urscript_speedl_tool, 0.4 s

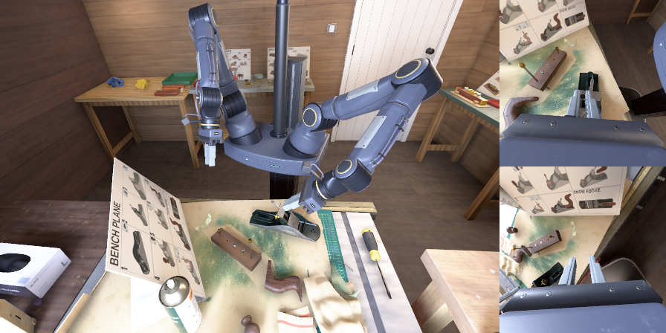R -168 478 685, -8 90 -42, -54 32 78, 24. L 95 536 513, -68 70 23, 34 1 94, 9. Base. Camera 670, -3 59 80, 100 5 0

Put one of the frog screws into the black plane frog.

speedl(in_tool([0.001, 0.000, 0.001, 0.00, 0.00, 0.00]), a=5) # right
rq_move(198) # right
speedl(in_tool([-0.046, 0.015, 0.044, 0.00, 0.00, 0.00]), a=5) # left
rq_move(239) # left
set_base([0.000, 0.000, 0.000])
